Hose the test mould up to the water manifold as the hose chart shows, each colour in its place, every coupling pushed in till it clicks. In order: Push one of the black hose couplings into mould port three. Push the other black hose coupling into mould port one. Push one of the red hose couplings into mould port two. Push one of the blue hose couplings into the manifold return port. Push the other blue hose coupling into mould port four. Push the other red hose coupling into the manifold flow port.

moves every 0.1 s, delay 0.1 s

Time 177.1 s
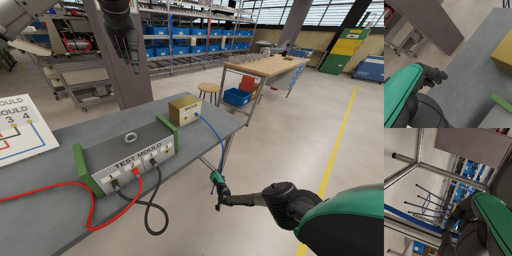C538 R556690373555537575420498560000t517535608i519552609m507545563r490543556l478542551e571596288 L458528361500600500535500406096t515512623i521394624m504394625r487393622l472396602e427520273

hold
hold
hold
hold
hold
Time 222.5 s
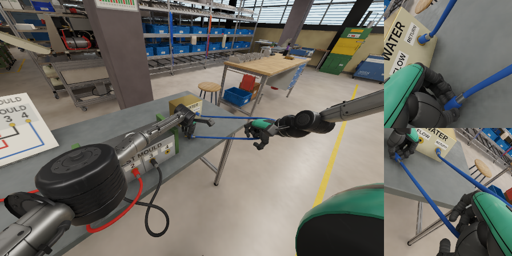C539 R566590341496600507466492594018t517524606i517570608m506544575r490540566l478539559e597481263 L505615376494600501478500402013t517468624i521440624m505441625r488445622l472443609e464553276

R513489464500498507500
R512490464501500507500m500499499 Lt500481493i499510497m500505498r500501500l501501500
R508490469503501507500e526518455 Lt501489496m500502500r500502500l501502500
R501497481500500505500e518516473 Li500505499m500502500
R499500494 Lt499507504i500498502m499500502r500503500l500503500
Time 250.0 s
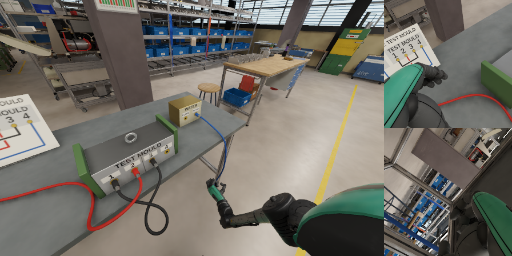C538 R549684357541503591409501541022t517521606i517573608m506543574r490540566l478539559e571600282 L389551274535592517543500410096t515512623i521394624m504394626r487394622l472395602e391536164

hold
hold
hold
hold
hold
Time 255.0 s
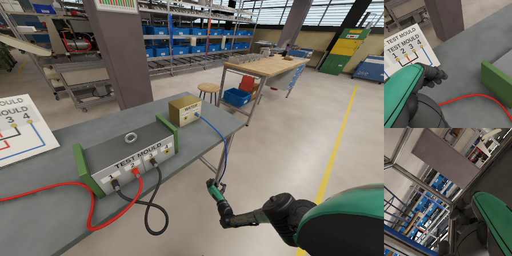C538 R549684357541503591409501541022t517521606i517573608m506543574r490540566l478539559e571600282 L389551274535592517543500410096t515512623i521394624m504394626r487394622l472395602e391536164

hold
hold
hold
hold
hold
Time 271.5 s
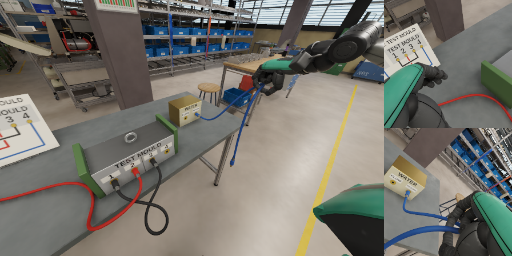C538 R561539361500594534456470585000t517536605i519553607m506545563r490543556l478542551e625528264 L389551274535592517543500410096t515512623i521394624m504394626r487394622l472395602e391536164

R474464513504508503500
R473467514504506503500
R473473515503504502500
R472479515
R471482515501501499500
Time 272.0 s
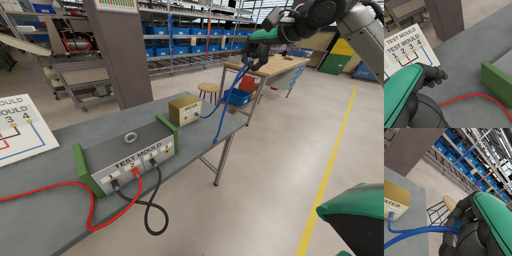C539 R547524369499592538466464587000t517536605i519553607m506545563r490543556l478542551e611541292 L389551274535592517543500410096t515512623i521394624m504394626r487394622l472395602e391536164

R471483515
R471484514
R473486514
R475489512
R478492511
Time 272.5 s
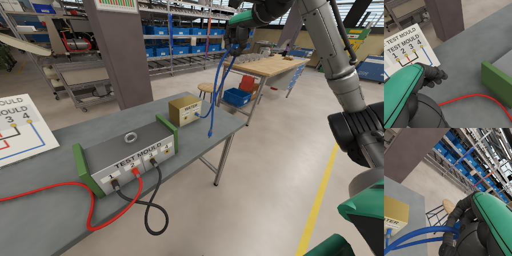C538 R534518375501592538466464587000t517536605i519553607m506545563r490543556l478542551e597541306 L389551274535592517543500410096t515512623i521394624m504394626r487394622l472395602e392536164

R480495509
R481496508
R481496508
R481496508
R481497508
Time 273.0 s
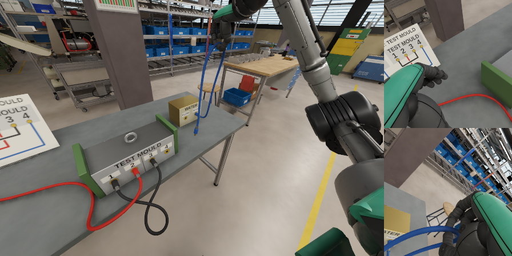C538 R523515381501592538466464587000t517536605i519553607m506545563r490543556l478542551e584539313 L389551274535592517543500410096t515512623i521394624m504394626r487394622l472395602e391536164

R484497507
R489498505
R494498503
R497498501
hold
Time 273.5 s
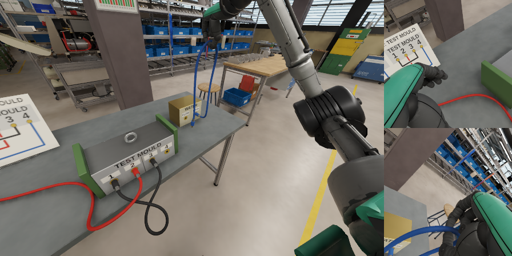C539 R517515383501592539466464587000t517536605i519553607m506545563r490543556l478542551e579538315 L389551274535592517543500410096t515512623i521394624m504394626r487394622l472395602e391536164

hold
hold
hold
hold
hold
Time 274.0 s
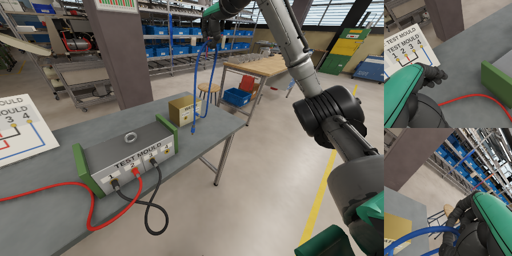C538 R517514383501592539466464587000t517536605i519553607m506545563r490543556l478542551e579538315 L389551274535592517543500410096t515512623i521394624m504394626r487394622l472395602e391536164

hold
hold
hold
hold
hold
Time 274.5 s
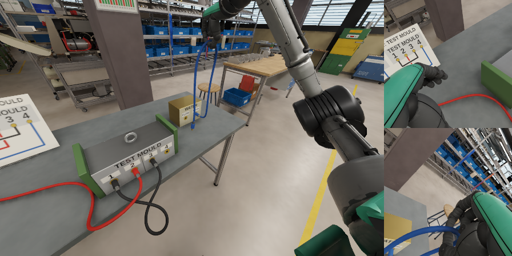C538 R517514383501592539466464587000t517536605i519553607m506545563r490543556l478542551e579538315 L389551274535592517543500410096t515512623i521394624m504394626r487394622l472395602e391536164

hold
hold
hold
hold
hold
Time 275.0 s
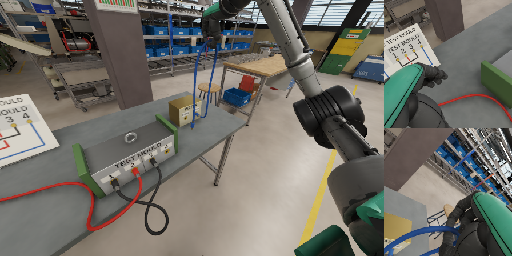C538 R517514383501592539466464587000t517536605i519553607m506545563r490543556l478542551e579538315 L389551274535592517543500410096t515512623i521394624m504394626r487394622l472395602e391536164

hold
hold
hold
hold
hold
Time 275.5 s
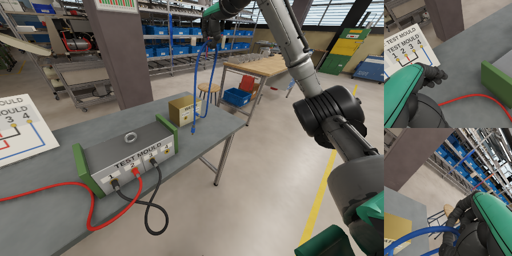C538 R517514383501592539466464587000t517536605i519553607m506545563r490543556l478542551e579538315 L389551274535592517543500410096t515512623i521394624m504394626r487394622l472395602e391536164

hold
hold
hold
hold
hold
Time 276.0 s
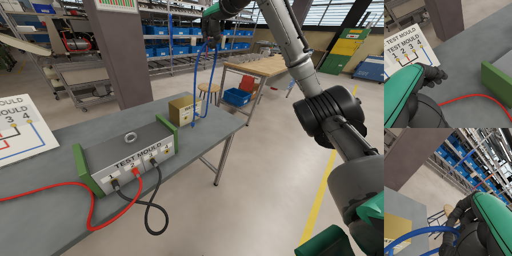C538 R517514383501592539466464587000t517536605i519553607m506545563r490543556l478542551e579538315 L389551274535592517543500410096t515512623i521394624m504394626r487394622l472395602e391536164

hold
hold
hold
hold
hold
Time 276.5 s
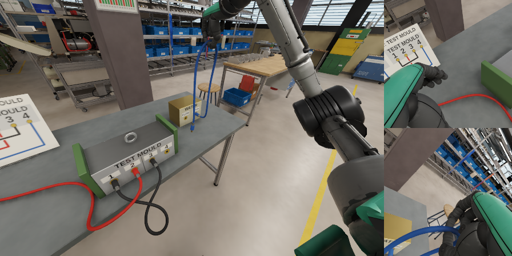C538 R517514383501592539466464587000t517536605i519553607m506545563r490543556l478542551e579538315 L389551274535592517543500410096t515512623i521394624m504394626r487394622l472395602e391536164

hold
hold
hold
hold
hold
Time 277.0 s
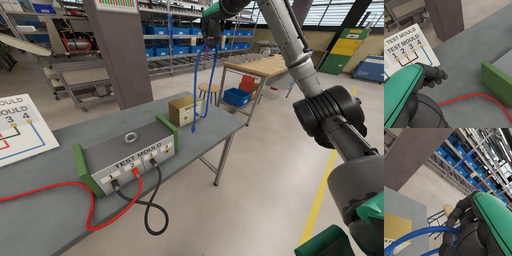C538 R517514383501592539466464587000t517536605i519553607m506545563r490543556l478542551e579538315 L389551274535592517543500410096t515512623i521394624m504394626r487394622l472395602e391536164

hold
hold
hold
hold
hold
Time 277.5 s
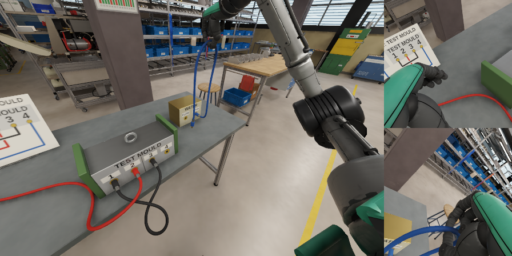C538 R517514383501592539466464587000t517536605i519553607m506545563r490543556l478542551e579538315 L389551274535592517543500410096t515512623i521394624m504394626r487394622l472395602e391536164

hold
hold
hold
hold
hold
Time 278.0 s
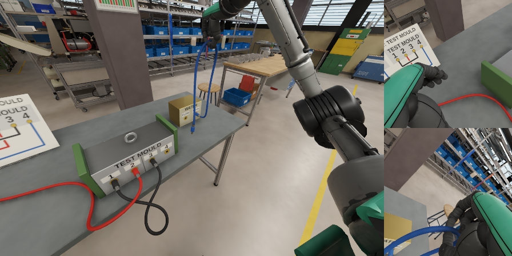C538 R517514383501592539466464587000t517536605i519553607m506545563r490543556l478542551e579538315 L389551274535592517543500410096t515512623i521394624m504394626r487394622l472395602e391536164

hold
hold
hold
hold
hold
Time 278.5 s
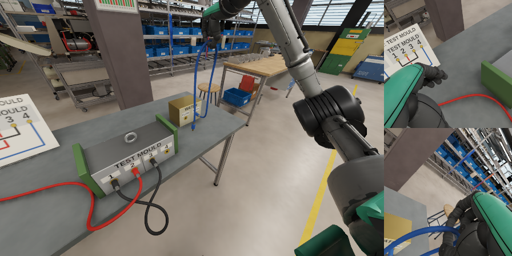C538 R517514383501592539466464587000t517536605i519553607m506545563r490543556l478542551e579538315 L389551274535592517543500410096t515512623i521394624m504394626r487394622l472395602e391536164

hold
hold
hold
hold
hold
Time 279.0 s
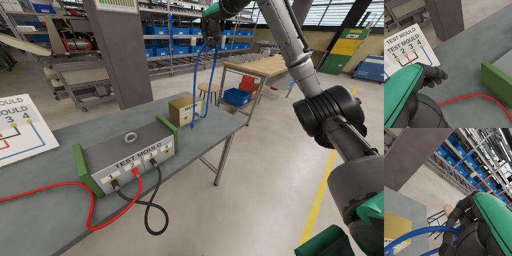C538 R517514383501592539466464587000t517536605i519553607m506545563r490543556l478542551e579538315 L389551274535592517543500410096t515512623i521394624m504394626r487394622l472395602e391536164

hold
hold
hold
hold
hold
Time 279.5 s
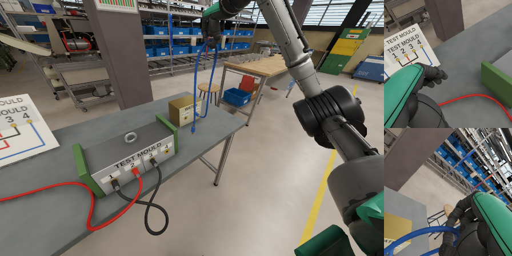C538 R517514383501592539466464587000t517536605i519553607m506545563r490543556l478542551e579538315 L389551274535592517543500410096t515512623i521394624m504394626r487394622l472395602e391536164

hold
hold
hold
hold
hold
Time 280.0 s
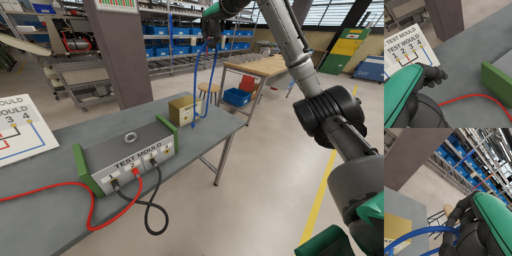C538 R517514383501592539466464587000t517536605i519553607m506545563r490543556l478542551e579538315 L389551274535592517543500410096t515512623i521394624m504394626r487394622l472395602e391536164

hold
hold
hold
hold
hold
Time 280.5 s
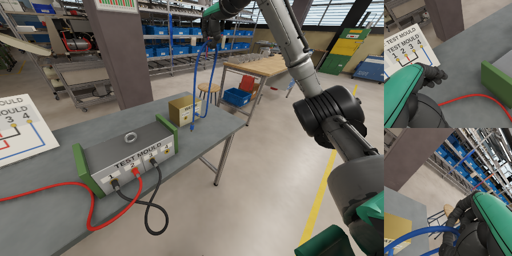C538 R517514383501592539466464587000t517536605i519553607m506545563r490543556l478542551e579538315 L389551274535592517543500410096t515512623i521394624m504394626r487394622l472395602e391536164

R499500501
R497502503
R494505507
R492507510
R490508512
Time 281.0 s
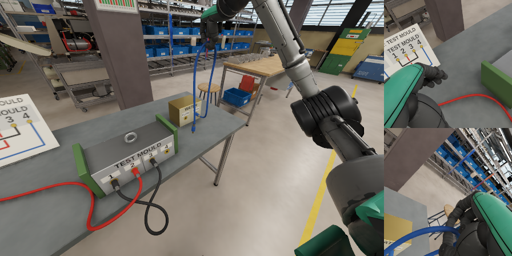C538 R515516386501592539466464587000t517536605i519553607m506545563r490543556l478542551e578538315 L389551274535592517543500410096t515512623i521394624m504394626r487394622l472395602e391536164

R490508512
R490508513
R490507512
R490508513
R490508512
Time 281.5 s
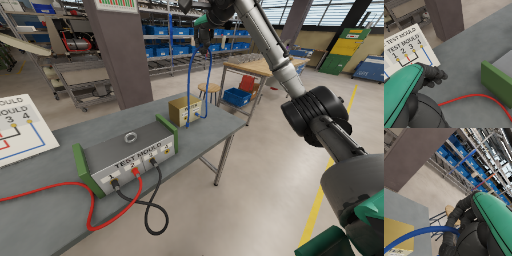C538 R510521393501592538466464587000t517536605i519553607m506545563r490543556l478542551e573539317 L389551274535592517543500410096t515512623i521394624m504394626r487394622l472395602e391536164

R492510509500500501500
R495510505
R499512501e505504499
R503513497
R506514494499500500500
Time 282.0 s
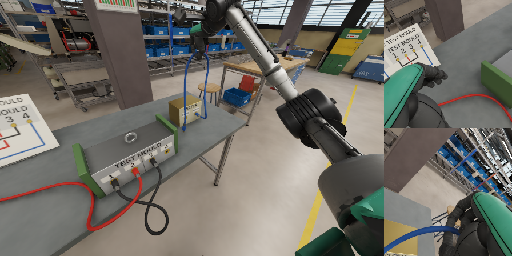C539 R508527395500592538466464587000t517536605i519553607m506545563r490543556l478542551e573541317 L389551274535592517543500410096t515512623i521394624m504394626r487394622l472395602e392536164

R507514492498500501500
R510514488
R514513484498500500500
R517513481497500500500
R518513480497500500500
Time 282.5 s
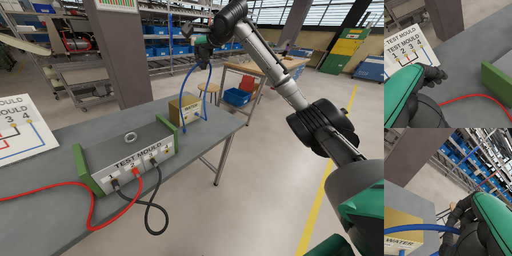C539 R514534388499593536466466588000t517536605i519553607m506545563r490543556l478542551e582546313 L389551274535592517543500410096t515512623i521394624m504394626r487394622l472395602e391536164

R518514479497500500500
R518513479497500500500
R518514479496500501500
R519515479
R520518477497500500500
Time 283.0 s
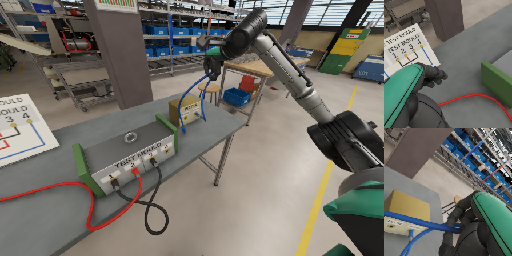C539 R523541377498595532467470589000t517536605i519553607m506545563r490543556l478542551e595550306 L389551274535592517543500410096t515512623i521394624m504394626r487394622l472395602e392536164

R521520476496500500500e530498477
R521521476496500500500e531494474
R521522476496500501500
R521523475496500501500
R521523475496500501500
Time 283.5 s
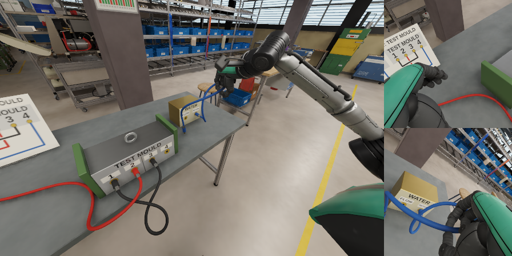C538 R534553365497596527467474591000t517536605i519553607m506545563r490543556l478542551e612547291 L389551274535592517543500410096t515512623i521394624m504394626r487394622l472395602e391536164

R521524476496500500500
R521525476496500500500
R520526478496500501500
R518528479496500501500
R517530481496500501500
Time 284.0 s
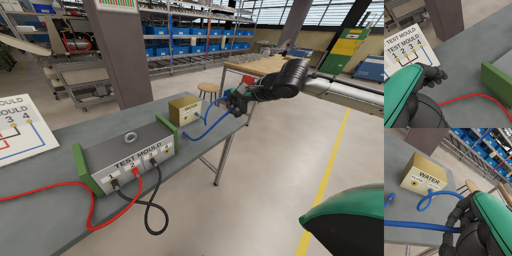C538 R544566353497598521467479592000t517536605i519553607m506545563r490543556l478542551e623529271 L389551274535592517543500410096t515512623i521394624m504394626r487394622l472395602e391536164

R516531482495500501500
R517530482495500501500
R516530481496500501500
R516530482496500501500
R516531482496500501500e500491484
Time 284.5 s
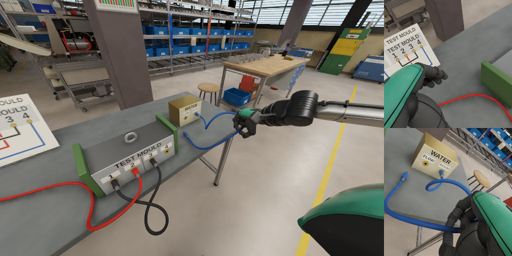C538 R553582344495599514467485593000t517536605i519553607m506545563r490543556l478542551e624518258 L389551274535592517543500410096t515512623i521394624m504394626r487394622l472395602e391536164

R514532484496500501500
R512532487495500501500
R510532489495500501500
R510532491495501501500
R509532491495501501500
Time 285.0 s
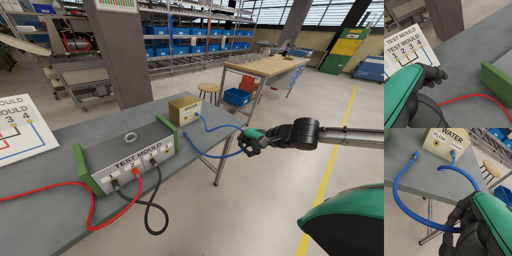C538 R558597337494600507467491594000t517536605i519553607m506545563r490543556l478542551e624517256 L389551274535592517543500410096t515512623i521394624m504394626r487394622l472395602e391536164

R508532491495500500500
R507532491495500501500
R507532492495500501500
R506530494
R504528496498500500500
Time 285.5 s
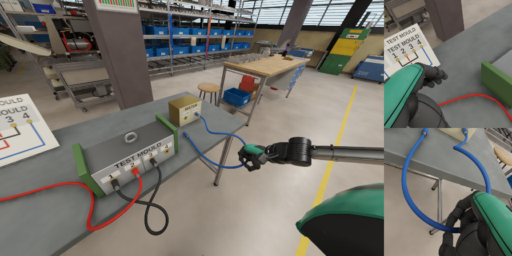C538 R563616332492600498468499595000t517536605i519553607m506545563r490543556l478542551e625521260 L389551274535592517543500410096t515512623i521394624m504394626r487394622l472395602e391536164

R501525498
R500524500499500500500
R499523501
R500523501
R499522501
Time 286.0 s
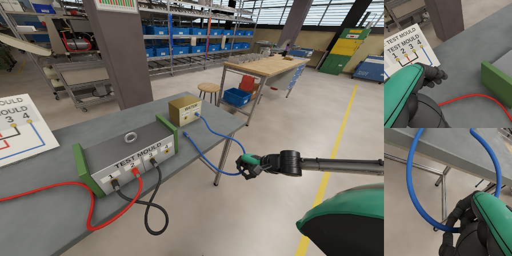C539 R563629332492600497468500595000t517536605i519553607m506545563r490543556l478542551e625529265 L389551274535592517543500410096t515512623i521394624m504394626r487394622l472395602e391536164

R499520500
R500515500
R500510500
hold
hold
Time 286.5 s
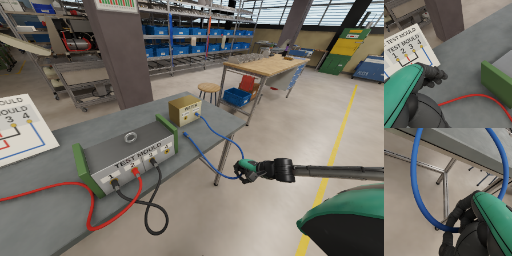C539 R562636332492600497468500595000t517536605i519553607m506545563r490543556l478542551e624534268 L389551274535592517543500410096t515512623i521394624m504394626r487394622l472395602e391536164

hold
hold
R500500500
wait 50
Rt504520488i504482487m500500501l500500501
Rt502509496i501495495m500499504r500499504l501498502
Rt500493500i498512500m500500507r500498508l501499504
Rt500487501i498519501m500499506r500499506l501498505
Rt500485503i497519501r500499504
